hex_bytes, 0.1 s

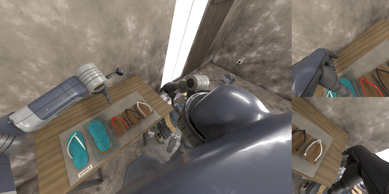R 133 492 375, 0 100 -1, -58 0 82, 72, tips 15 -12 123, 15 106 124, 6 44 74, -10 40 67, -21 39 60. L -220 410 328, 0 100 -1, 58 -1 -82, 72, tips 15 12 123, 15 -106 124, 6 -44 75, -10 -40 66, -21 -39 60. Base. Camera 1575, 0 80 61, 100 0 0

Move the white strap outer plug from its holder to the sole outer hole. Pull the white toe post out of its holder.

80080080080080080040580080080080080080080080080080080080080080080080080080080080080040580080080080080080080080080080080080080080080087979F7C0
